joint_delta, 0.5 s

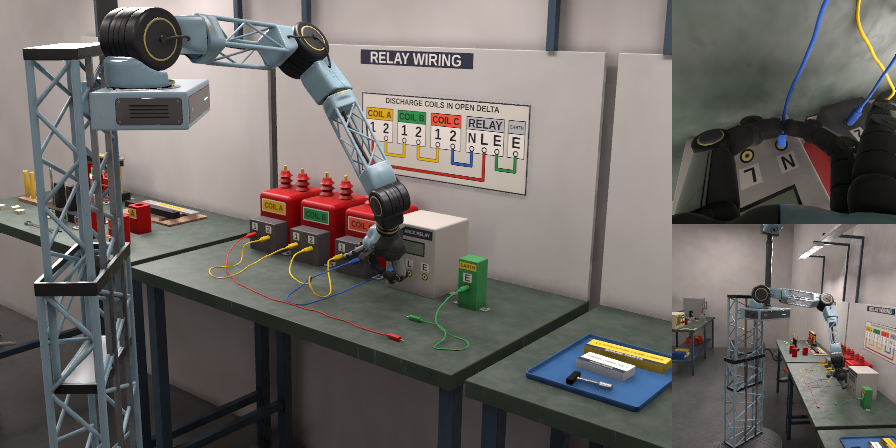R joints -50 91 -37 92 -63 -62 -13, 621 338 54, -1 50 -87, -68 63 37, 0, tips 0 -14 157, 30 117 164, 0 8 159, -30 120 161. Torso joints 926. Base. Camera 459 -1898 763, 1 97 -24, 100 -1 0

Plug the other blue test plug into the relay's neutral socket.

R501501499477490509521500t500521486i500491506m500468474r500485510 B500500500
